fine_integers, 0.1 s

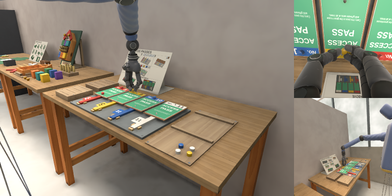R 871 -126 58, -1 0 -100, -8 100 0, 6, tips 0 -16 176, 15 13 178, -15 13 178. Base. Camera 111 -1090 444, 63 70 -35, 74 -67 -1
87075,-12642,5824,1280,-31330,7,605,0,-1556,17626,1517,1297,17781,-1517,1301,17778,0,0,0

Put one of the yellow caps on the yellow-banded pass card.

88987,-12999,5350,1253,-31332,35,0,0,-771,17361,1517,803,17599,-1517,890,17630,-4,-5,-1
